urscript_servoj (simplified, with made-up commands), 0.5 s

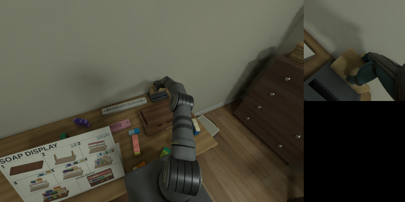R joints 34 74 20 47 14 21 -46, 687 -219 39, 15 0 -99, 99 -1 15, 21, tips 13 23 104, 20 56 106, 6 57 106. Torso joints 584. Base. Camera 12 125 735, 61 -28 -74, -41 -91 0
servoj([0.5875, 1.2860, 0.3472, 0.8290, 0.2448, 0.3624, -0.7996])
rq_move(189)
set_thumb([0.013, 0.023, 0.104])
set_index([0.020, 0.056, 0.106])
set_middle([0.006, 0.057, 0.106])
set_torso([0.584])
set_base([0.000, 0.000, 0.0000])

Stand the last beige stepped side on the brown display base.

servoj([0.5863, 1.3269, 0.3558, 0.8012, 0.2433, 0.3504, -0.8145])
rq_move(202)
set_thumb([0.013, 0.025, 0.104])
set_index([0.020, 0.052, 0.106])
set_middle([0.006, 0.052, 0.106])
